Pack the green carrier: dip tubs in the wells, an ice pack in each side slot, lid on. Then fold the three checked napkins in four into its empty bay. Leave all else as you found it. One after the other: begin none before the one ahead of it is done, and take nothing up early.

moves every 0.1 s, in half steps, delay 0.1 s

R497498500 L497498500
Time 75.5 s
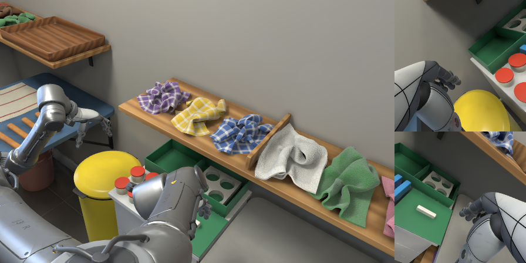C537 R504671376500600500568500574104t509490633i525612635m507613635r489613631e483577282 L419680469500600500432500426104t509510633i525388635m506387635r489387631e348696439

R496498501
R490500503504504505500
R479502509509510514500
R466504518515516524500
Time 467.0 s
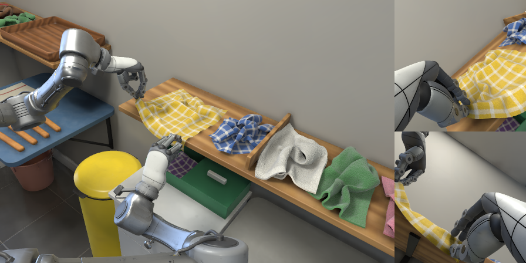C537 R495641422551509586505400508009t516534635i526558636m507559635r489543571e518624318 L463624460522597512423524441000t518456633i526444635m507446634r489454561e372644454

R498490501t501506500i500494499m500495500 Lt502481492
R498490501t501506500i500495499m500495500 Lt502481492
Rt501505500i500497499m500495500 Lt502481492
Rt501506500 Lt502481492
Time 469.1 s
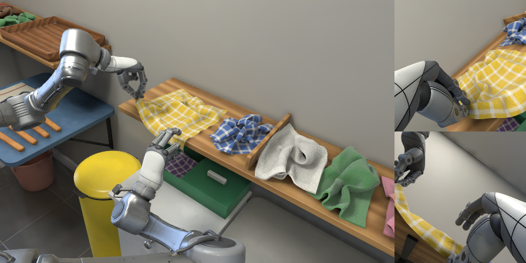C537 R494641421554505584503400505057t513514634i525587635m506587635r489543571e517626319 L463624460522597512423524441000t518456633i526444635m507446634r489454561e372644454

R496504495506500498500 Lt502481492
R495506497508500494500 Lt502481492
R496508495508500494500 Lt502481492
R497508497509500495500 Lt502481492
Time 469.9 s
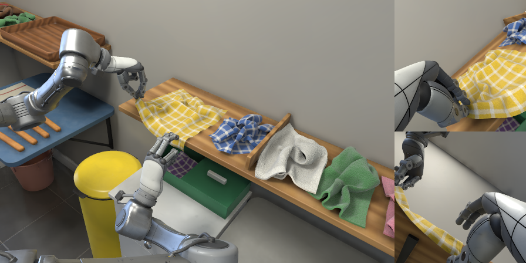C537 R493644421554489584494401491058t513514634i526588635m506588635r489543571e514633321 L463624460522597512423524441000t518456633i526444635m507446634r489454561e372644454

R501506502512500493500e488530504 Lt502481492
R501508504511500491500 Lt502481492
R504506507511500491500e488526504 Lt502481492
R505502509511500494500e488526502 Lt502481492
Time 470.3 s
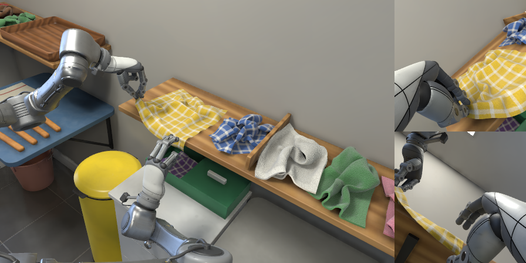C537 R494645422553480583489402483058t513514634i526588635m506588635r489543571e512638322 L463624460522597512423524441000t518456633i526444635m507446634r489454561e372644454

R506500508509500495500e488524502 Lt502481492
R506500508506500495500e490520503 Lt502481492
R505500506506500495500e490518503 Lt502481492
R502498506505500496500e491518502 Lt502481492
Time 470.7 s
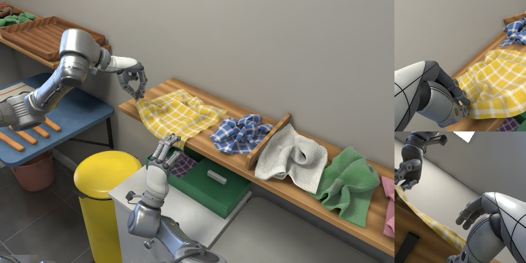C537 R495645423552474581485404478058t513514634i526588635m506588635r489543571e510643322 L463624460522597512423524441000t518456633i526444635m507446634r489454561e372644453

R502496506 Lt502481492
R503496503 Lt502481492
Lt502481492
Lt502481492
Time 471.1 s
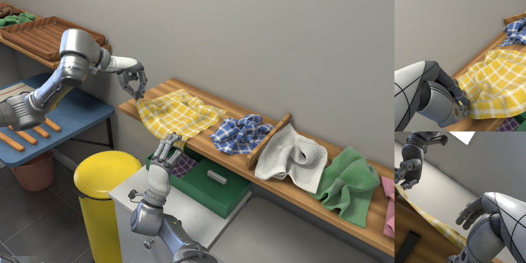C537 R496645424552473581485404477058t513514634i526588635m506588635r489543571e509644322 L463624460522597512423524441000t518456633i526444635m507446634r489454561e372644454

Lt502481492
Lt502481492
Rt500501500i500499500 Lt502481492
R497496500t501505500i500496500m500496500 Lt502481492
R498494501t501505500i500495500m500495500 Lt502481492
Rt501505500i500495500m500495500 Lt502481492
R499494498t501504500i500495500m500495500 Lt502481492
R496492495t501504500i500495500m500495500 Lt502481492
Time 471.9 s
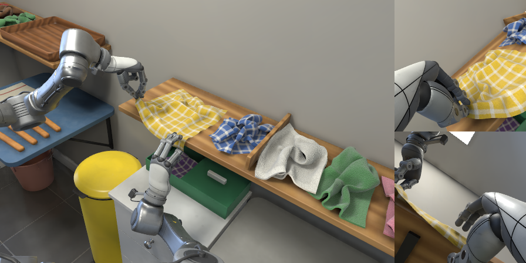C537 R496644425552473581485404477047t513519634i525582635m506582635r489543571e509643322 L463624460522597512423524441000t518456633i526444635m507446634r489454561e372644454

R496492495t501504500i500496500m500495500 Lt502481492
R495492494t501504500i500496500m500495500 Lt502481492
R494492492498500501500t501504500i500496500m500495500 Lt502481492
R494492492497500503500t501504500i500496500m500495500 Lt502481492
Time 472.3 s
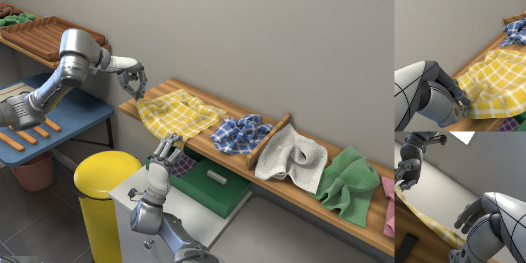C537 R496643424552473581485404477036t514524634i525576635m506576635r489543571e510642321 L463624460522597512423524441000t518456633i526444635m507446634r489454561e372644454

R494492492497500503500t501504500i500496500m500495500 Lt502481492
R494490492495500504500t501504500i500496500m500495500 Lt502481492
R494490492493500504500t501504500i500496500m500495500 Lt502481492
R494488492493500504500t501504500i500496500m500495500 Lt502481492
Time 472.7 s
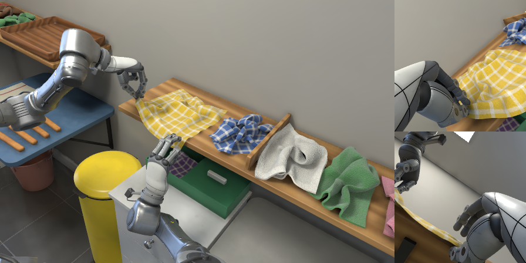C537 R495642423553477582488403481025t515529634i525571635m506569635r489543571e511641319 L463624460522597512423524441000t518456633i526444635m507446634r489454561e372644454

R495488494494500505500t501504500i500496500m501495500 Lt502481492
R496488495492500506500t501504500i500496500m501495500 Lt502481492
R496488495491500505500t501504500i500495500m500495500 Lt502481492
R495488497493500504500t501504500i500495500m500495500 Lt502481492
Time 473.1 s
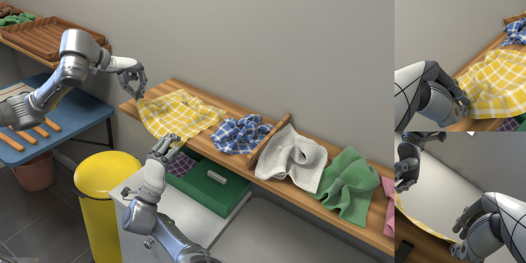C537 R494640422553484583492401487014t516534634i526566635m507563635r489543571e513639317 L463624460522597512423524441000t518456633i526444635m507446634r489454561e372644454

R496490498493500504500t501504500i500495500m500495500 Lt502481492
R499492498494500505500t501504500i500495500m500495500 Lt502481492
R499492498492500506500t501504500i500495500m500495500 Lt502481492
R497494497493500504500t501504500i500495500m500494500 Lt502481492
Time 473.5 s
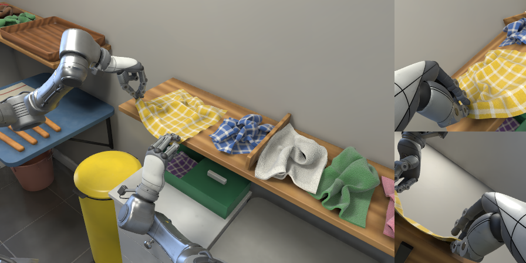C537 R494639422554492584496400493002t517540634i526559636m507556636r489543571e514638315 L463624460522597512423524441000t518456633i526444635m507446634r489454561e372644454

R497496497494500502500t501504500i500495500 Lt502481492
R499496498497500503500t501504500i500494499 Lt502481492
R497496500497500503500t501505500i500495499 Lt502481492
Rt501506500 Lt502481492
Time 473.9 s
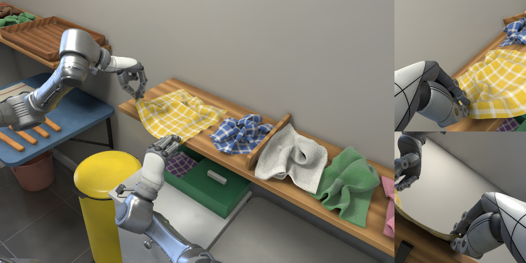C537 R494638422554495584498400496000t517541635i526554636m507553637r489543571e515637314 L463624460522597512423524441000t518456633i526444635m507446634r489454561e372644454

R499498498t501507499 Lt502481492
Rt501509497i498496498m499495497 Lt502481492
Rt502517494i497492497m498491495r500500497 Lt502481492
Rt503525490i496488495m498487493 Lt502481492
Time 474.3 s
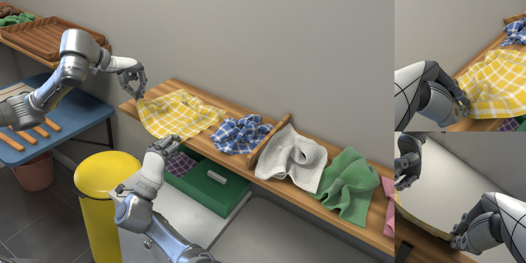C537 R494638422554496584498400497000t517543635i526554636m507553636r489543571e515637314 L463624460522597512423524441000t518456633i526444635m507446634r489454561e372644454

Rt503525490r500500497 Lt502481492
Rt503525490i495488495r500500497 Lt502481492
Rt503524490r500500497 Lt502481492
R497496500498500501500t503524490r500500497 Lt502481492
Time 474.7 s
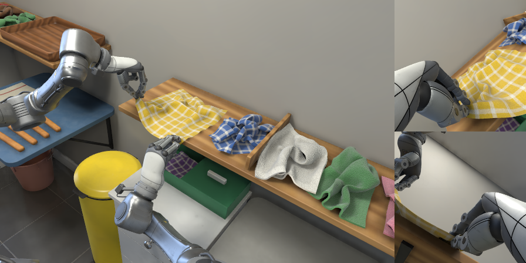C537 R494638422554496584498400497000t517544635i526553635m507552636r489543567e515637314 L463624460522597512423524441000t518456633i526444635m507446634r489454561e372644454

R497492500t503524490r500501497e503492503 L495496497t502481492
R499486498497500503500t503524490r500501497e506484501 L492492494502498499500t502481492
R497480497494498505500t503524490r500501497 L491488492t502481492
R495474497489498509500t503524490 L488486489502500499500t502481492
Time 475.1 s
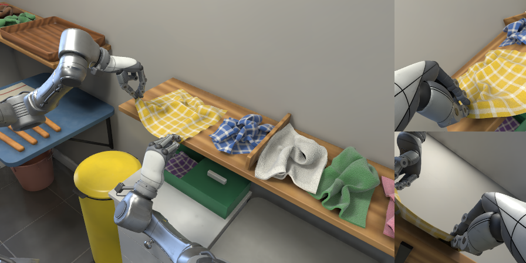C537 R494637422554499584500400499000t517544635i526553636m507552636r489544563e516634313 L462623459522597512424525440000t518456633i526444635m507446634r489454561e372644454

R495468497488498510500t503524490r500501498 L486482486502502496500t502481492
R496460495486498511500t503524490 L483480486501502494500t502481492
R495458497486498511500t503524490r499502499 L481478487501502494500t502481492
R493458495485498513500t503524490e512462490 L480476488501502494500t502481492
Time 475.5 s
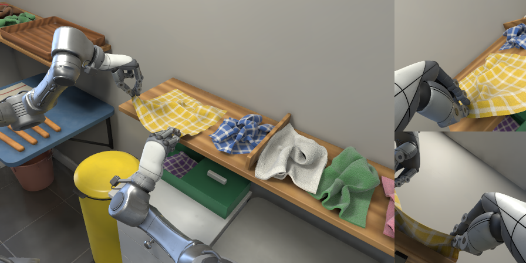C537 R493630421552511584508401509000t517544635i526554636m507552636r489545560e518629310 L459620457525596513424528441000t518456633i526444635m507446634r489454561e371644454

R493458495485496513500t503524490e512458490 L479476486t502481492e486488511
R495458494485496513500t503524490e511460488 L479478486499504496500t502481492e474480519
R493460495486496514500t503524490e508464488 L481476487499504496500t502481492e477480519
R492460494486494514500t503524490e508464488 L480476488498504494500t502481492e474480516
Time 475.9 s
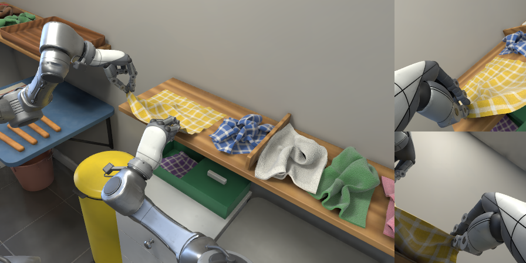C537 R492622420548528583519404521000t517544635i526554636m507552636r488547560e520620308 L455614454529595512424531443000t518456633i526444635m507446634r489454561e367640457

R492462494487494513500t503524490e507462486 L478476489498506494500t502481492e467476519
R491462495489492514500t503523490e507460486 L478476489496508493500t502481492e467482517
R489462496487490516500t503523490 L477474491494508492500t502481492
R488462495486490517500t503523490 L478474492494510492500t502481492
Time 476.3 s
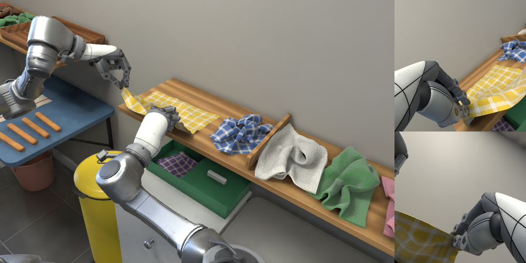C537 R491616420540539583526408530000t517544635i526554636m507552636r488547560e522612304 L452610452534594509423533446000t518456633i526444635m507446634r489454561e361637460

R486464493488488517500t503523491 L478476492492512494500t502481492
R486464493488488517500t503523491 L478476492492512494500t502481492
R486466493488488517500t503523491 L477476493491510492500t502481492
R485466494487486516500t503523490e501448476 L477476493491510492500t502481492
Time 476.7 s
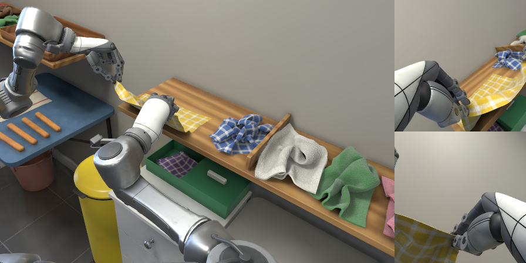C537 R488609419528551581535416541000t517545635i526554636m507552636r488547560e523603300 L448605451539592501420534450000t518456633i526444635m507445634r489454561e358637461

R485466494489486514500t503523490 L477476493492512494500t502481492
R484466493489486514500t503523490 L477474493494512492500t502481492
R485466491489488514500t503523490 L478474492494510492500t502481492
R485466491489488512500t503523491 L478476492495508494500t502481492
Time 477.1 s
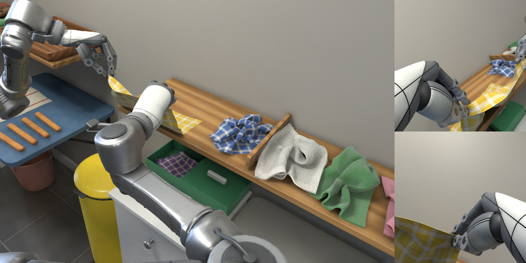C537 R484602418512562578540425553000t518545635i526554636m506551636r488547560e522593295 L443599449544589492418536455000t518456633i526444635m507445634r489454561e355638461

R485468494490490510500t503523491 L478476492495508494500t502481492
R485468494490490510500t503523491 L478476492495508494500t502481492
R484468493489490509500t503523490 L478476492495508494500t502481492
R485470491489490509500t503523490 L478476492495506494500t502481492
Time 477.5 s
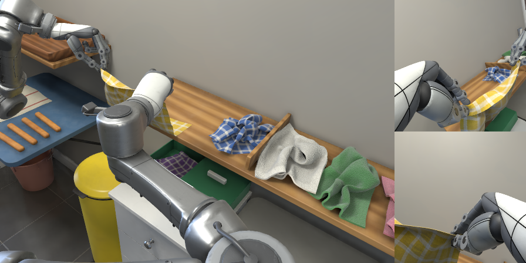C537 R481597417502567574541432561000t518545635i526555636m507551636r488547560e521585291 L439595448547587487418538458000t518456633i526444635m507445634r489454561e353638462

R482470491489490509500t503523490e491456486 L478474489498506494500t502481492
R482470491489490509500t502523490 L478474489498506494500t502481492
R482470491491490508500t502523490 L478474492496506493500t502481492
R482474491491492508500t502523490 L478478492496504493500t502481492
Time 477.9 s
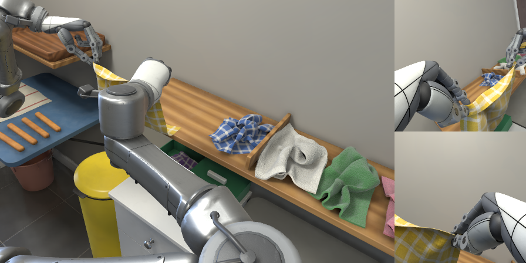C537 R477591415492573568540439569000t518545635i526555636m507551636r488547560e519576288 L435590446550585483418541461000t518456633i526444635m507445634r489454561e352637462

R485474491492494506500t502523490 L481478492499504493500t502481492
R485476491494494505500t502523490 L482480491499504493500t502481492
R485480491494494505500t502523490 L485482491498504494500t502481492
R488484492495496504500t502523490 L488484495t502481492
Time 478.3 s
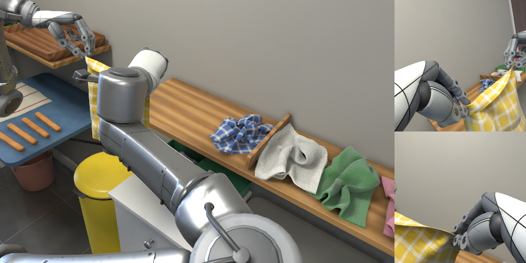C537 R474586413485576564539445574000t518545635i526555636m507551636r488547560e517571286 L432586444554582480419545463000t518456633i526444635m507445634r489454561e350637462

R491486495497496503500t502523490 L491488495500502497500t502481492
R493490495t502522490 L492490496t502481492
R495494497498498501500t502522490 L495494497499500498500t502481492
Rt502523491 L496496498499500498500t502481492
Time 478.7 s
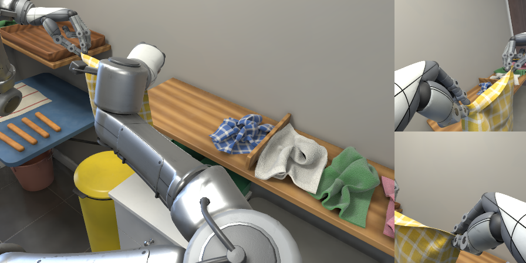C537 R472584412483577562538447576000t518545634i526554636m507551636r488547560e517569285 L430584444556581479419546463000t518456633i526444635m507445634r489454561e350636463

R499498498t502523491 L497498497t502481492
R499498498t502523491 Lt502481492
Rt502522490 Lt502481492
Rt502522490 Lt502481492
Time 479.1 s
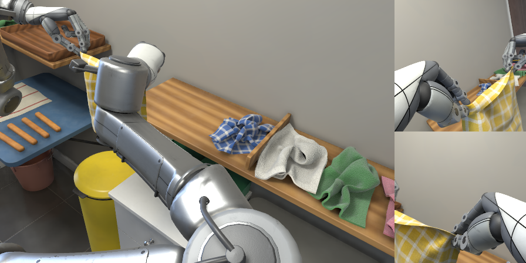C537 R472584413482577561538448576000t518545635i526555636m507551636r488547560e516569285 L430584444556580479420546463000t518456633i526444635m507445634r489454561e350636462

Rt502522490 Lt502481492
Rt502523491 Lt502481492
Rt502523491 Lt502481492
Rt502523491 Lt502481492
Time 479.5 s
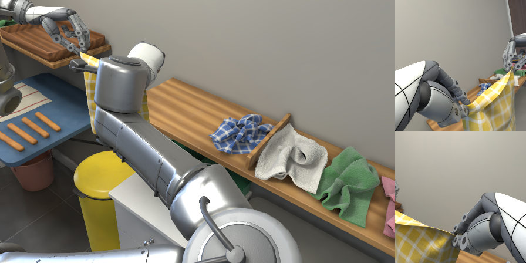C537 R472584412482577561538448576000t518545634i526555636m507551636r488547560e516569285 L430584444556580479419546463000t518456633i526444635m507445634r489454561e350636462

Rt502522490 Lt502481492
Rt502522490 Lt502481492
Rt502522490 Lt502481492
Rt502523491 Lt502481492
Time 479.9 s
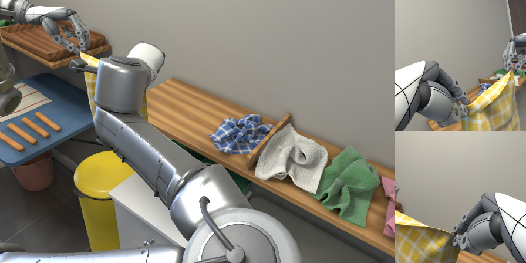C537 R472584413482577561538448576000t518545634i526554636m507551636r488547560e516569285 L430584444556580479419546463000t518456633i526444635m507445634r489454561e350636462

Rt502523491 Lt502481492
Rt502523491 Lt502481492
Rt502522490 Lt502481492
Rt502522490 Lt502481492
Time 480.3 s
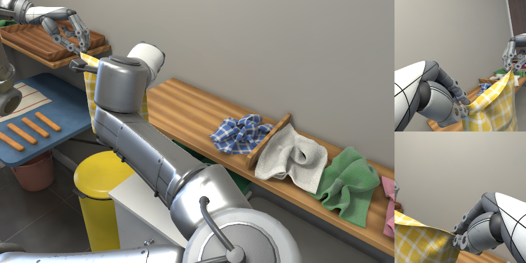C537 R472584413482577561538448576000t518545635i526555636m507551636r488547560e516569285 L430584444556580479419546463000t518456633i526444635m507445634r489454561e350636462

Rt502522490 Lt502481492
Rt502523491 Lt502481492
Rt502523491 Lt502481492
Rt502523491 Lt502481492
